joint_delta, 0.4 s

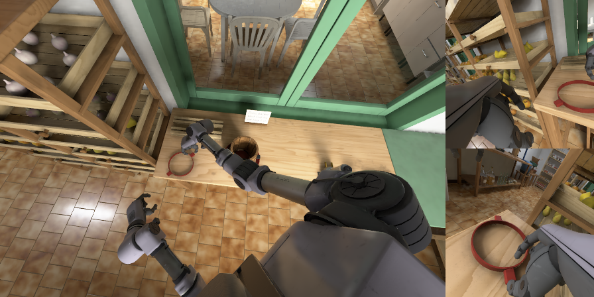R joints 28 -6 58 29 -71 -53, 558 -104 50, -14 9 -99, 60 80 -1, 23, tips 14 21 124, 23 72 125, 5 44 67, -12 42 60, -27 38 55. L joints -11 -5 114 12 -55 2, 450 192 131, 18 -30 -93, -98 -5 -18, 24, tips 15 -19 124, 23 -74 126, 5 -44 74, -11 -40 66, -27 -37 59. Torso joints 589. Base. Head -41 68. Camera 203 -38 876, 28 -25 -93, -66 -75 0

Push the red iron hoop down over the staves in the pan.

R466522546530537799502t500499500i500501500m500499506r500499506l500500505 L673485270596443493501t500500500i500499500m500500500r500500500l500500499 B500500500
